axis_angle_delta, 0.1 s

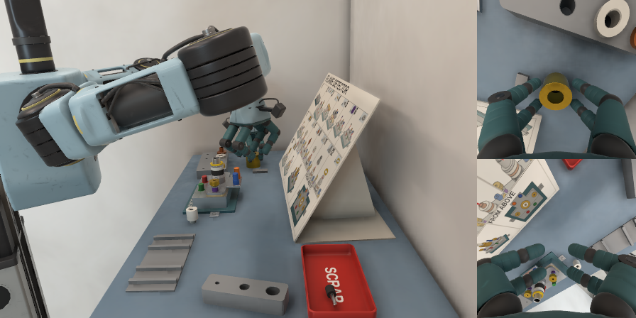R 430 -158 165, 0 -1 -100, -94 -34 0, 27, tips 19 -22 110, 19 22 109, -19 22 109, -19 -22 109. L 618 223 40, 0 0 -100, 18 98 0, 44, tips 18 30 131, 19 -30 131, -19 -30 131, -19 30 131. Base. Camera 82 -861 423, 39 87 -31, 90 -43 -8

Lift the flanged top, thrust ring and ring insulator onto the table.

right position: -0.2 4.4 -0.5; rotation: -0.39 -0.50 0.77 0.1; gripper: 2.7; thumb: 0.0 0.0 0.0; index: 0.0 0.0 0.0; middle: 0.0 0.0 -0.1; ring: 0.0 0.0 -0.1
left position: -0.3 0.3 3.5; rotation: 0.01 0.04 -1.00 1.8; gripper: 4.4; thumb: 0.0 -0.1 0.0; index: 0.0 -0.1 0.0; middle: 0.0 0.0 0.0; ring: 0.0 0.0 0.0
base: 0.0 0.0 0.0
